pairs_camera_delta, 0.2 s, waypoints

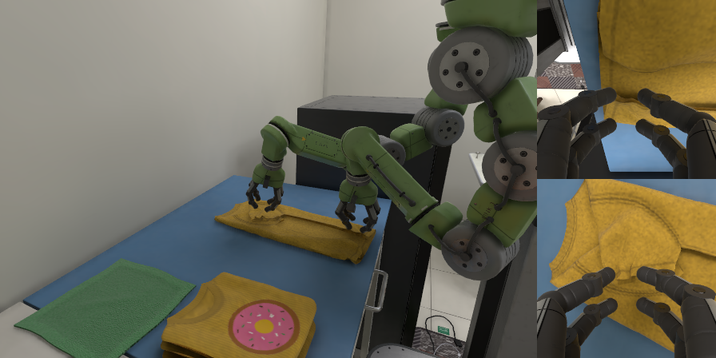R -18 74 983, -17 77 62, 96 26 -5, 21, tips 18 -18 147, 18 18 147, -18 18 147, -18 -18 146. L 247 121 870, 15 80 58, -88 -16 44, 20, tips 18 18 146, 18 -18 147, -18 -18 147, -18 18 146. Base. Camera 488, -1 -94 -35

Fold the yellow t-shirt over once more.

R: position x=+44 y=-7 z=+3 rotation rx=-4.0 ry=+4.5 rz=+0.9 grip=+2 thumb thumb_x=+0 thumb_y=+0 thumb_z=+0 index index_x=+0 index_y=+0 index_z=+0 middle middle_x=+0 middle_y=+0 middle_z=+0 ring ring_x=+0 ring_y=+0 ring_z=+0 | L: position x=-7 y=+3 z=-13 rotation rx=-3.6 ry=-0.1 rz=+1.8 grip=+2 thumb thumb_x=+0 thumb_y=+1 thumb_z=+0 index index_x=+0 index_y=-1 index_z=+0 middle middle_x=+0 middle_y=-1 middle_z=+0 ring ring_x=+0 ring_y=+0 ring_z=+0 | base forward=+0 left=+0 turn_left=+0.0
